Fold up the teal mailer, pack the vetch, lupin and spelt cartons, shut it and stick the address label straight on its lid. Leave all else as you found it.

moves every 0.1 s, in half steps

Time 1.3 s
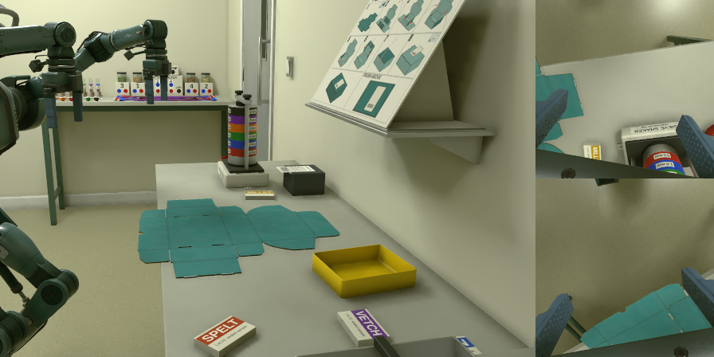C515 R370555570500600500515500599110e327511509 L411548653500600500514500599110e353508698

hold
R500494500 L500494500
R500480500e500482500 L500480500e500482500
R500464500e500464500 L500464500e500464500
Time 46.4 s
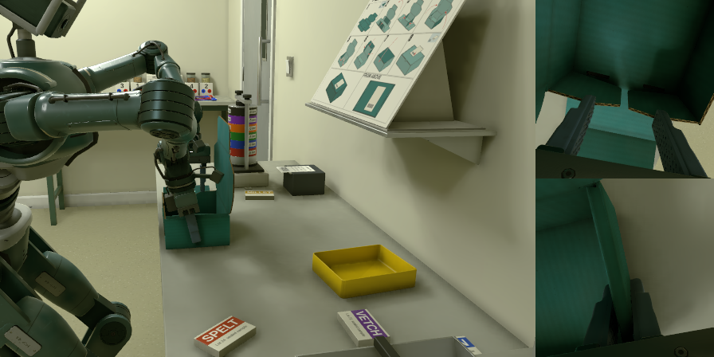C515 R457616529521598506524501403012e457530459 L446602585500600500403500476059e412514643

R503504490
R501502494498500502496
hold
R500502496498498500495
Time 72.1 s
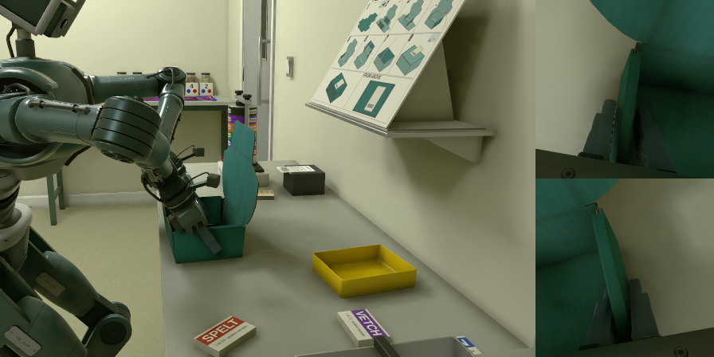C515 R471614512552584514524501403011e446535437 L460612566556582514524500403018e428532626

hold
L502504502500500500497
hold
L502504504500500500497
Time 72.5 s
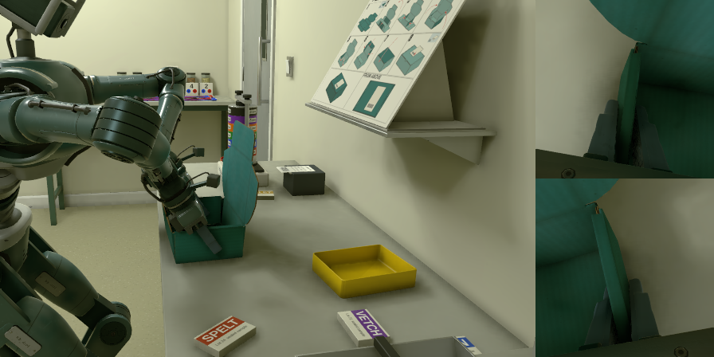C515 R471614512552584514524501403011e446535437 L460612566556582514525500403014e428532626

hold
L502504502502500500497
hold
L502504500502502500497
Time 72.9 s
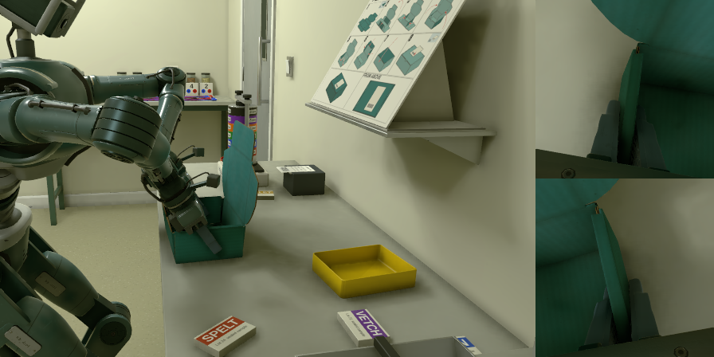C515 R471614512552584514524501403011e446535437 L460612567556582514525500403011e428532625

hold
L502504500500502500500
hold
L502506500
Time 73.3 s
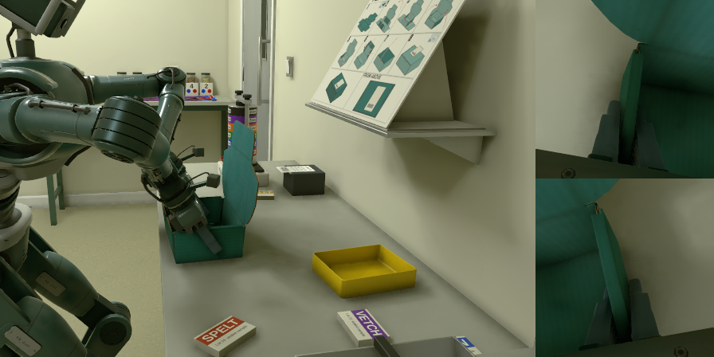C515 R471614512552584514524501403011e446535437 L460612567556582515525500403011e428532625

L502510500
L502518500
L502526500
L502532500
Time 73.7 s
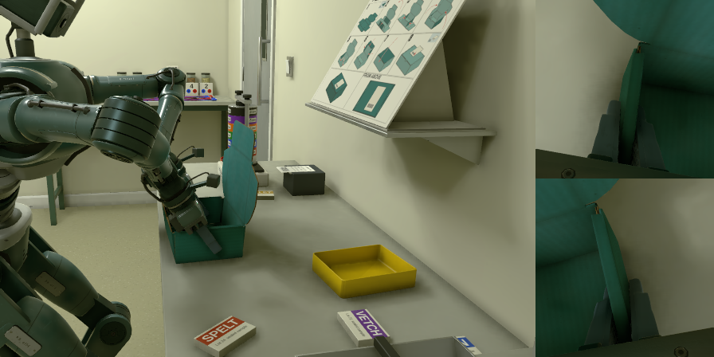C515 R471614512552584514524501403011e446535437 L460612567556582515526500403011e428533625

L502536500
hold
L504530500
hold
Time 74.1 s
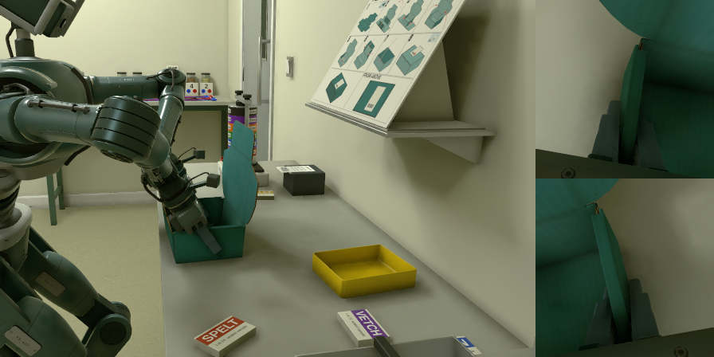C515 R471614512552584514524501403011e446535437 L460613567554583515526500403011e428534625

hold
hold
hold
R506526499501500490490 L506526499501504496495
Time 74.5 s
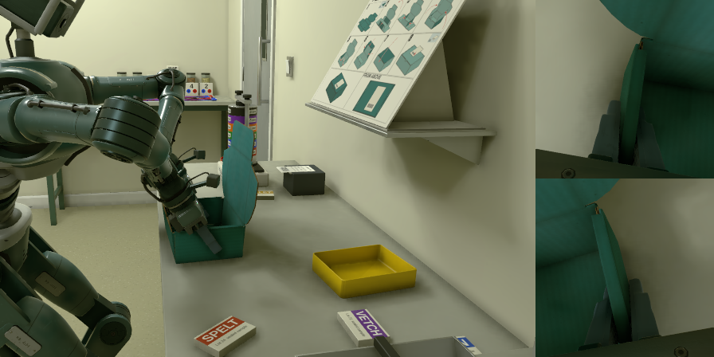C515 R471614512552584514524501403011e446535437 L460613567553583515526501403011e428534625

L506526499501504496495
L506528499501504494495
L506528499499504494500
R506528497
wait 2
R506518497 L506520499
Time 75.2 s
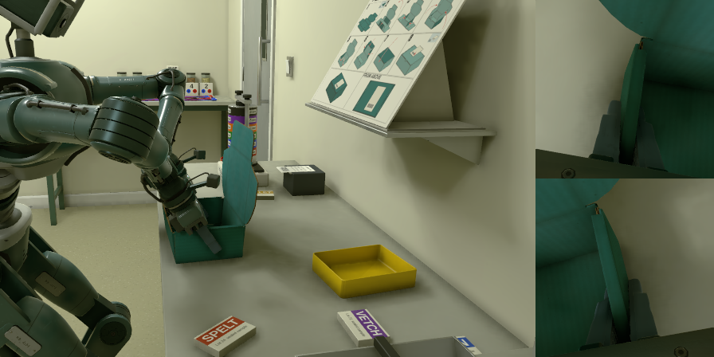C515 R471614512552584515525502403010e446535436 L460613567553583515526501403010e428534625

R506508497497502490510 L506512499499504494510
R506502497497502490506 L506506499499504494506
R506498499499502490520 L506500499499504494520e500494500
R506494499 L506498501
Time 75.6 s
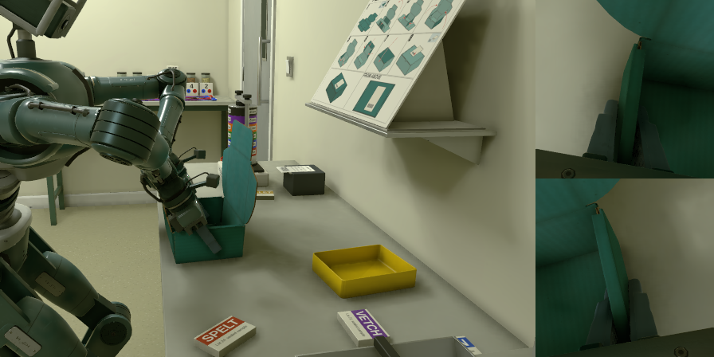C515 R471614512553583515525502403010e446536436 L460613567554583514525501403020e428533626

R506492497 L504496501
hold
L500500500
hold
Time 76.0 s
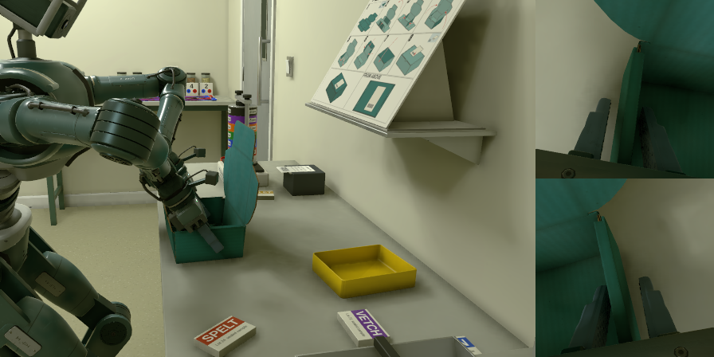C515 R472612512555582514524500403030e446536436 L460612567555582514524500403030e428532626

hold
hold
hold
R496496500499500504506 L498496498499500504506
R494488499497500506510e500484502 L496490499499500506510
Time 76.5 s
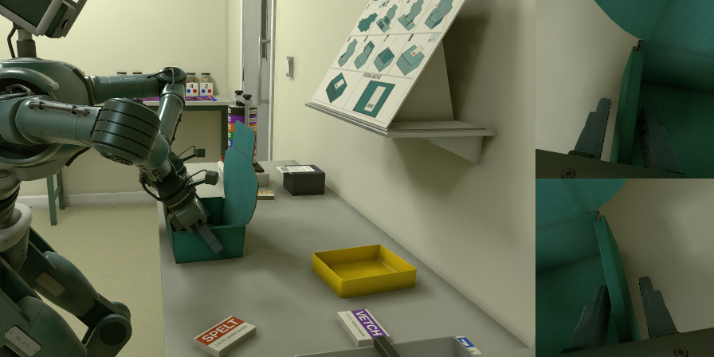C515 R472612512554583514524500403034e446535436 L460612567554583514524500403030e428532626

R492484499499500508500e498478500 L494484499499500508500
R492488499499500508500 L492486499497500508500
R496492499499500506500 L494492499
R498498500
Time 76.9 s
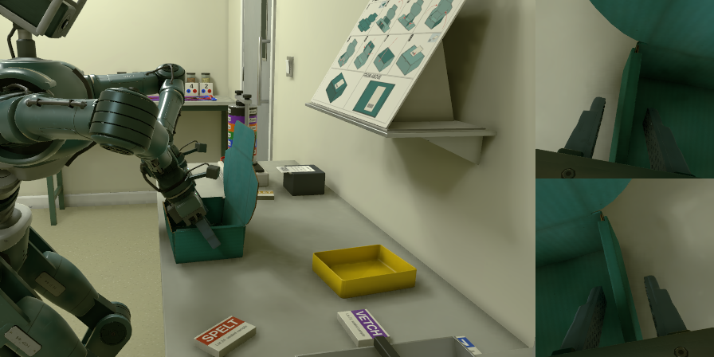C515 R470609512550586513524500403040e445532436 L459609566550586512524500403040e427530627

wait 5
L500502500
hold
hold
hold
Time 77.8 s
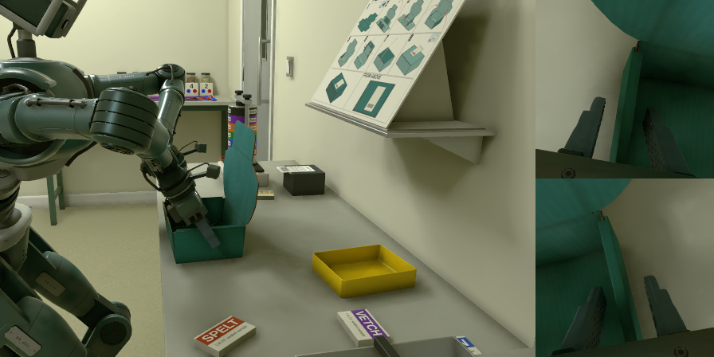C515 R470609512550586512524500403040e445532436 L458609566550586512524500403040e427530627

R500492500497500504500 L498492498501498506500
R498480500491498511495 L492480499502496514495
R494462499484496520500 L486462498503494526500
R488450500479496529490 L479452497506492535491
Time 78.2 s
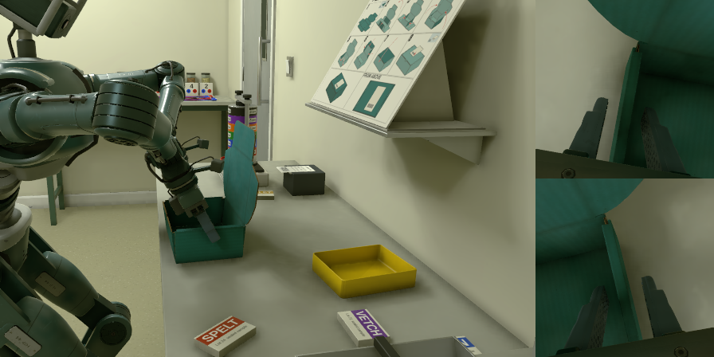C515 R469605512543590508526496403035e446527437 L457605566541590515526504404035e426527627

R482452498476498531500 L477454493507492539500
R480464499473502530496 L477464491509494537496
R482478498479502523500 L483476494508496529500
R488486500486502516485e509478527 L487486496505498522485
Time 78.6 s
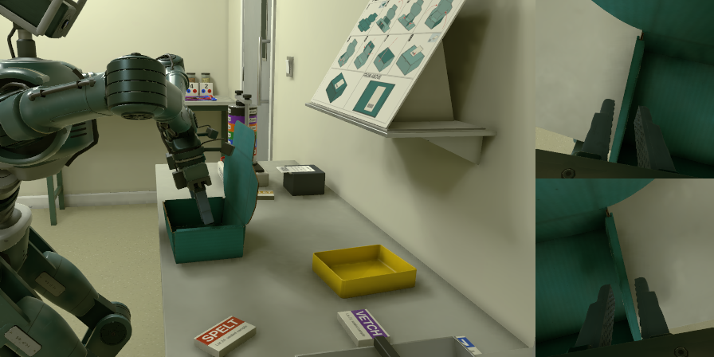C515 R466597511525597492528485405022e449520444 L452597564516596521528516405022e427523623

R494494499493502507500
R498500498496502502487 L498502498500500504487
R498506498500500500500 L500506500
R500512500 L500510500
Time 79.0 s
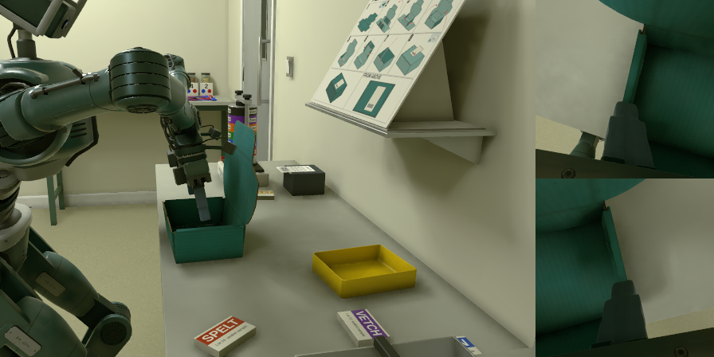C515 R465597511521597488528482406000e449518446 L452597564511597521528518406000e428523622

R500520500 L500518500
R500524500 L500524500
R500524500 L500524500
R500522500 L500522500
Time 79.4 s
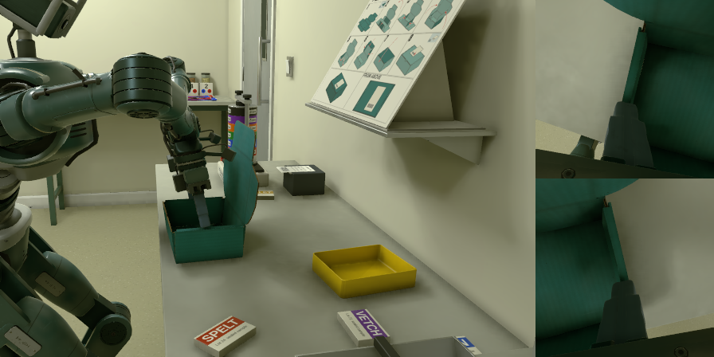C515 R465600511522597488528482406000e450520447 L452600564512597522528518406000e428525622

R500526500 L500528500500500500500
R502530498 L500534500
hold
R502530498
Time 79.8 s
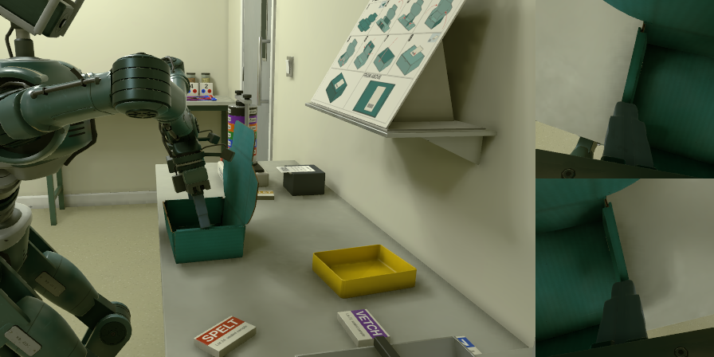C515 R465600511523597488528482406000e450520447 L452600564513597522528518406000e429525622

hold
hold
R502524498 L498518502e500500500
R502520498 L496500500
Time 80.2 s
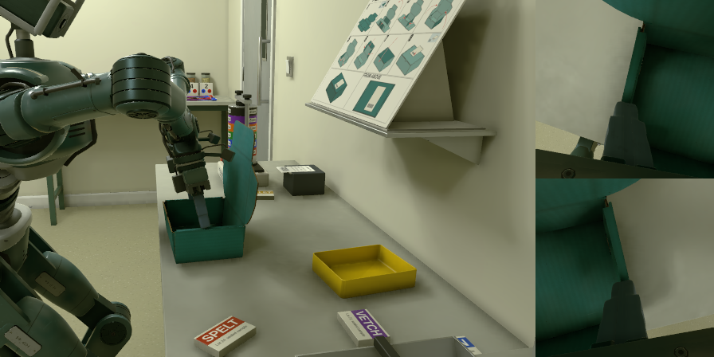C515 R465601511523597488528482406000e450520447 L452600564513597522528518406000e428525621

R502518498 L487476490494504503500
L473454475488508501500
L455460459480510501500
L439486445476514503500
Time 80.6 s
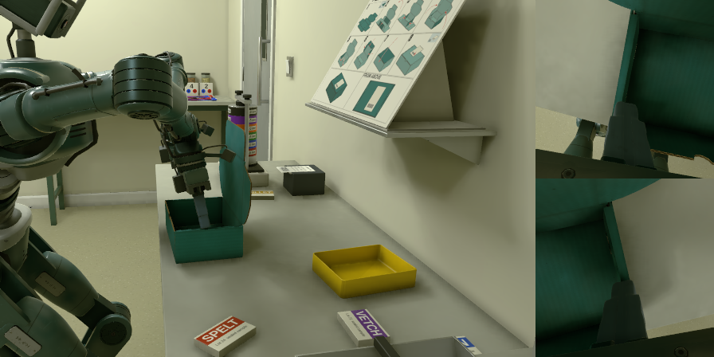C515 R465601511522597488528482406000e450520447 L446593559513598514523511403000e427522624

L432506440476514503500
L436516438478512503500
L448534442486508502500
L467550450
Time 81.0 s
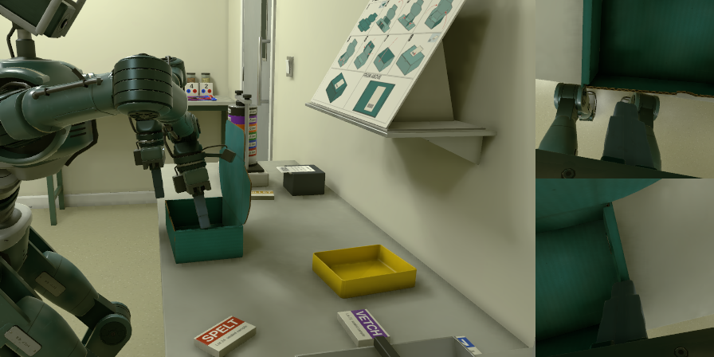C515 R465601511522597488528482406000e450520447 L433596547512599499515497401000e429526621

L500552472
L528540495
L533524506
L527508505
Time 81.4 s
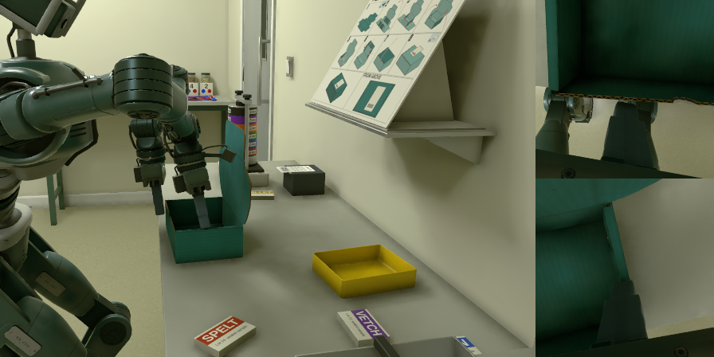C515 R465601511522597488528482406000e450520447 L435605544511599498515497401000e431531617

L517502504
L508500501e499490504
L494498499
L479490497500502500510
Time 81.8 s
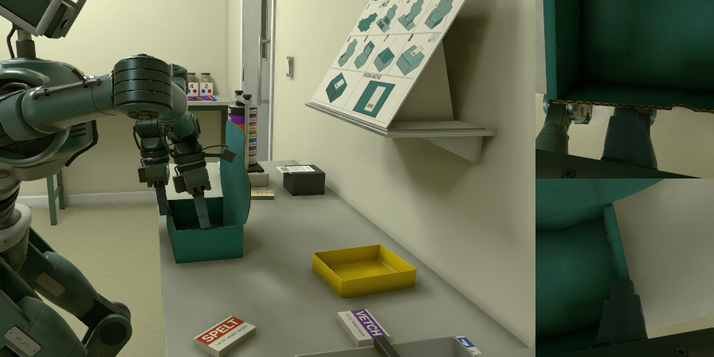C515 R465601511522597488528482406000e450521447 L437605544511599498515496401000e431530617

L469474508502510502509
L469460524504520503517
L477450539506528503500
L486448548507534505513
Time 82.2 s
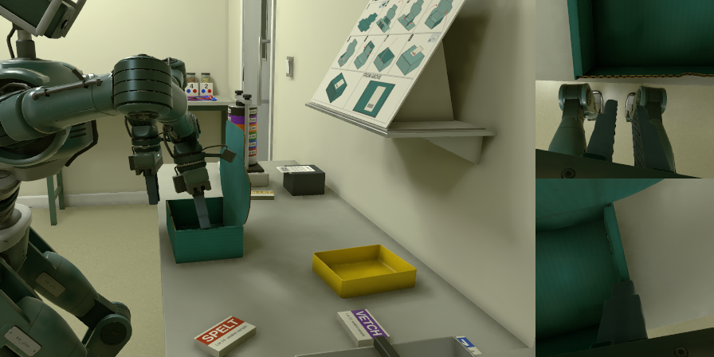C515 R465601511522597488528482406000e450521447 L431598547510599499505498400017e428525622

L492450551507534505500
L494454551507532505504
L495464539504524503500
L497476525504516501500
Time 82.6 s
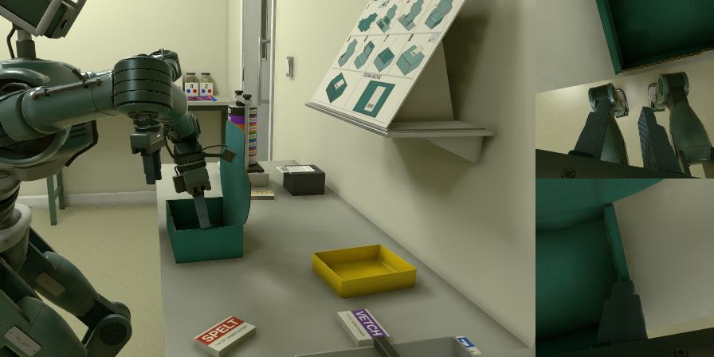C515 R465601511522597488528482406000e450521447 L428587558507600501480503402030e422520632

L499490510502508502500
L502498504
hold
hold
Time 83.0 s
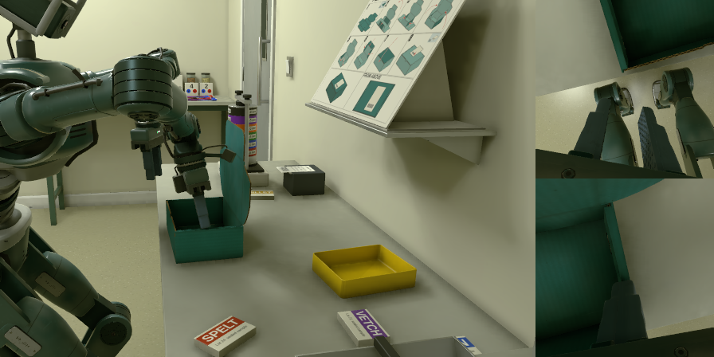C515 R465601511522597488528482406000e450521447 L428586560507600502476504403030e421519633

hold
hold
L502500500
L504500500
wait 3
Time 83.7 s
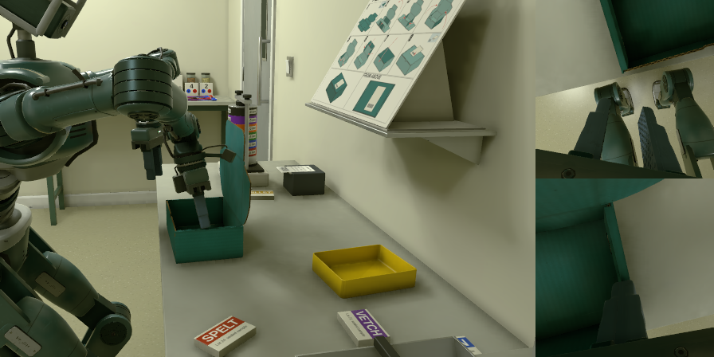C515 R465601511522597488528482406000e450521447 L428586560507600502476504403030e421519633

L510504501502508502497
L520508501504520501500
L535516506506536503492
L547522508510548503484
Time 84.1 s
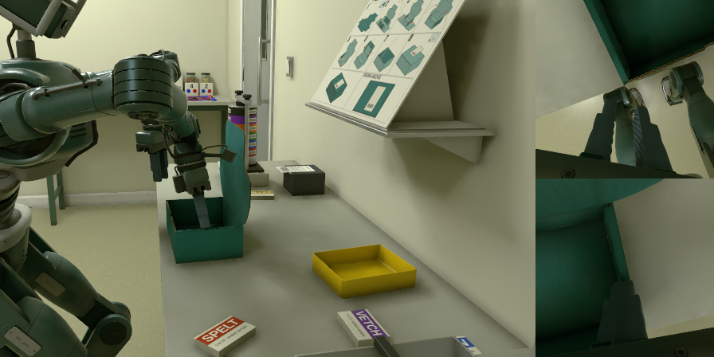C515 R465601511522597488528482406000e450521447 L433588561505600505459507409015e422521632

L558524509510556503500
L560522509511558505496
L558524509513560504500e512508482
L554522509510556503495
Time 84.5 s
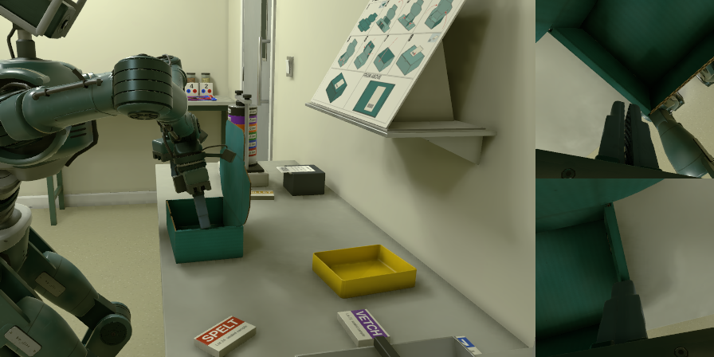C515 R465601511522597488528482406000e450521447 L445593563506599511425512435000e425524629

L543516507508542501500
L529512504506528501500
L514506500
L506502499500504500500
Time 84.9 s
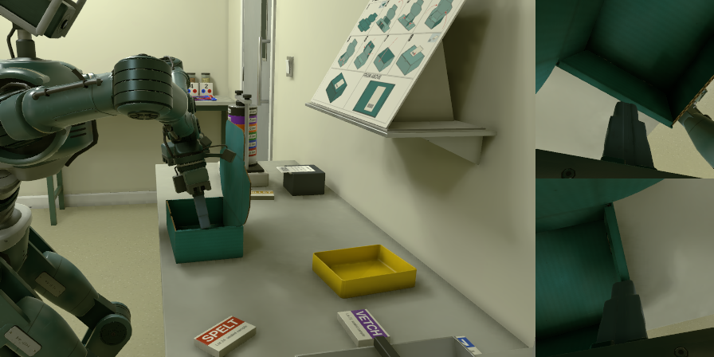C515 R465601511522597488528482406000e450521447 L450594563507599513415513449000e426525627

L502500500
L500502500500500500500
hold
L502502500
L504508501504500501500
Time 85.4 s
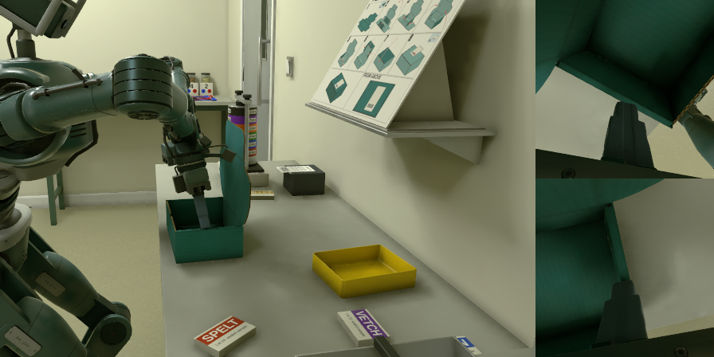C515 R465601511522597488528482406000e450521447 L450594564507599513415513449000e426525627

L508520501511500505500
L508528501513500504500
L504528500
L502526500
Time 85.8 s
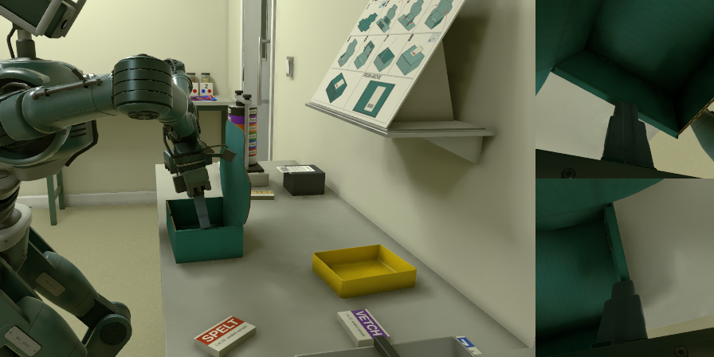C515 R465601511522597488528482406000e450521447 L451599564505598520415514450000e428527623

L502522500
L502520500
L500526502
L500528502
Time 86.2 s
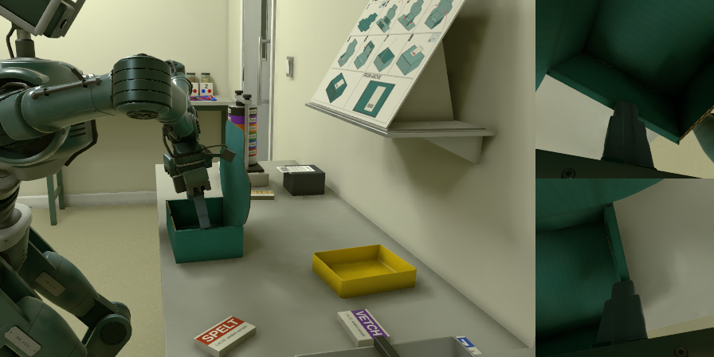C515 R465601511522597489528482406000e450521447 L451601564506598520415515450000e429528623

hold
hold
R500508498 L500508502
R500498498 L499488506500502502510
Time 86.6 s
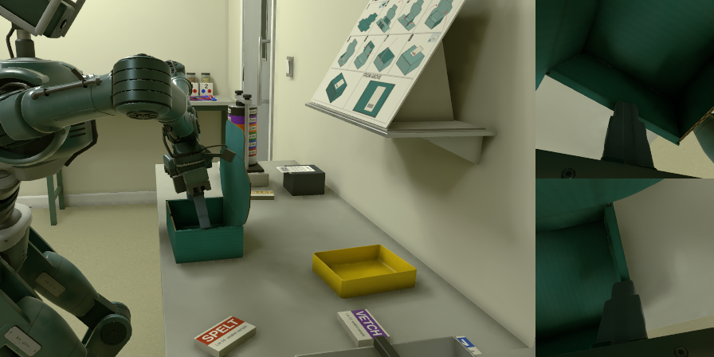C515 R465601511522597488528482406000e450521447 L451601564505598520415515450000e429528623

R500478498 L491458521498508502507
R498456498500496502500 L479436539496514502510
R483450494499482506500 L466446569495520505500
R470458488498466512500 L459468594493524507514
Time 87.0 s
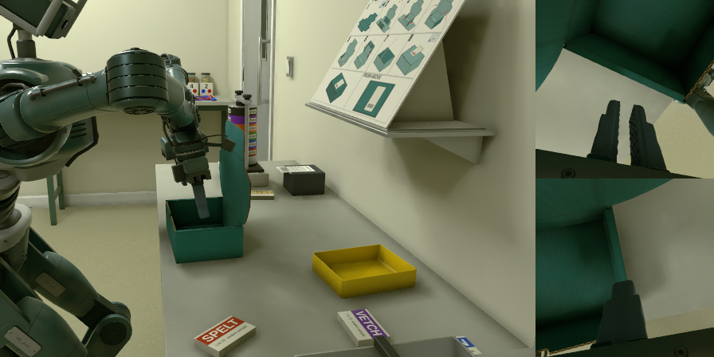C515 R464594511520597489533483407000e448518444 L447591572505598517410512458013e422523633

R461472481496454515500e473486465 L457482606491522507500e417494609
R457480479498448516500 L459484608493520505509
R453486480498446516500 L463484607493520505500
R453486480500444516500 L465484609493520505509
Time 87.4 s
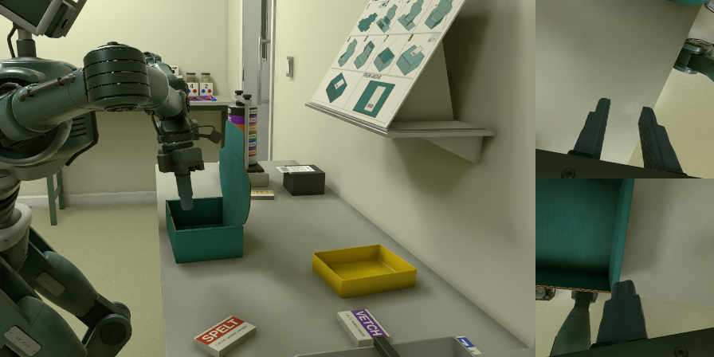C515 R455589506513599494565487425000e442517437 L438587594503599510404506472030e402523655

R455486479502444516500 L468482611493520505500
R455486477502446516500 L468482611493520505508
R459488481502452514500 L469484607493520505500
R466492484503458512500 L472488600492520503503
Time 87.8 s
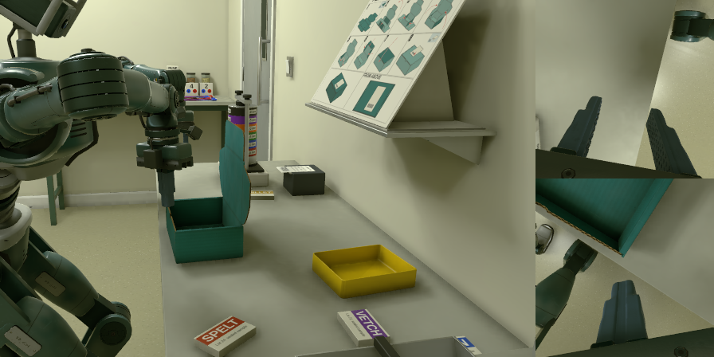C515 R446585502504600498590496456000e436519429 L431583617501600503401502486047e377528668

R476494489503470508500e482502482 L478492579494516503500
R485496492500482504500 L486494552496512502500
R494498497500492502500 L495498525
hold
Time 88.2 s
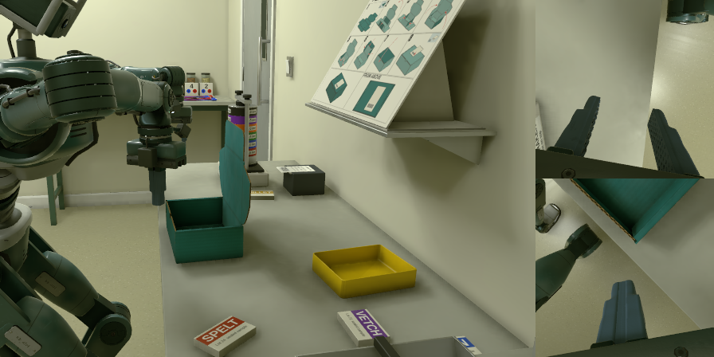C515 R442584500500600500595500470000e433520426 L428582629500600500400500495050e365531670

hold
hold
hold
hold
L498500500
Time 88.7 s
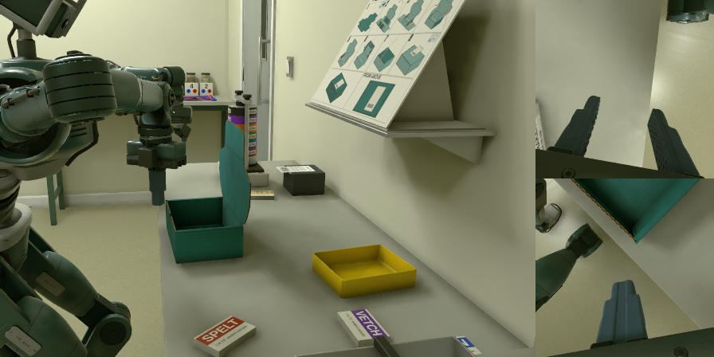C515 R442584500500600500595500470000e433520426 L428582629500600500400500495050e365531670

hold
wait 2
B500499501
B500496504
B500491508
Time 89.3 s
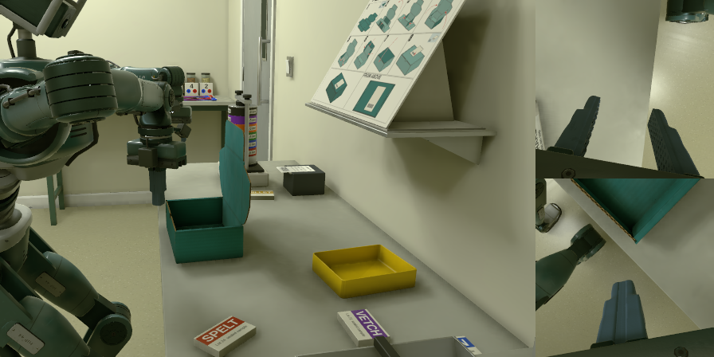C515 R442584500500600500596500471000e434520425 L427582629500600500400500495050e364531670

B499486512
B499482515
B499478519
B500474523
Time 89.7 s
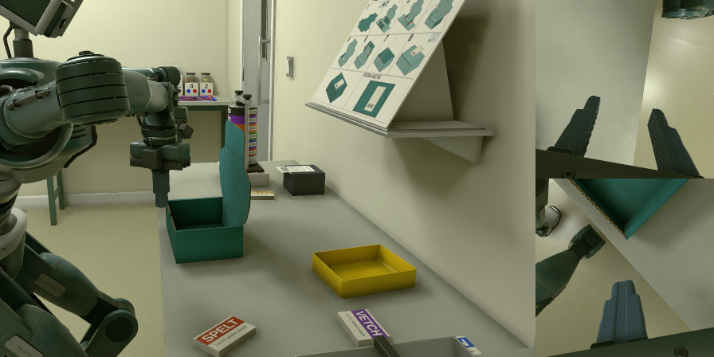C515 R445584496500600500597500475000e440520422 L424582625500600500400500490050e360531663

B500470526
B500468528
B500466531
L500500500 B500463533
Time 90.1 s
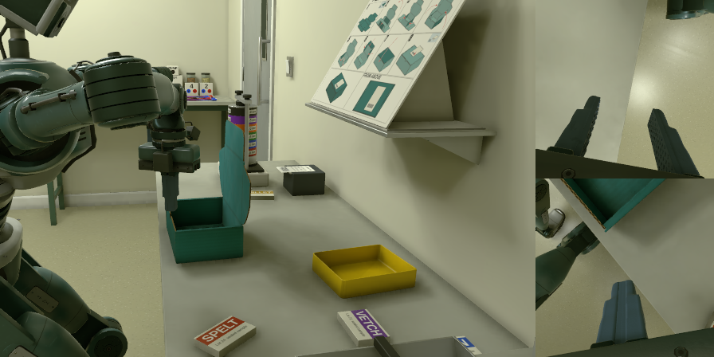C515 R451584491500600500598500483000e452520416 L420582617500600500402500482050e352531650

B499462534
B499461534
R500500500 B500461534
B500461534
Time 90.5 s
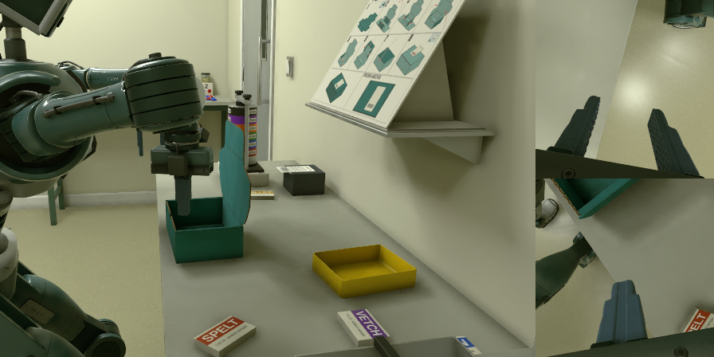C515 R458584485500600500600500491000e467520410 L415582609500600500403500474050e345531633

B500462534
B500464532
B500466530
B499469527
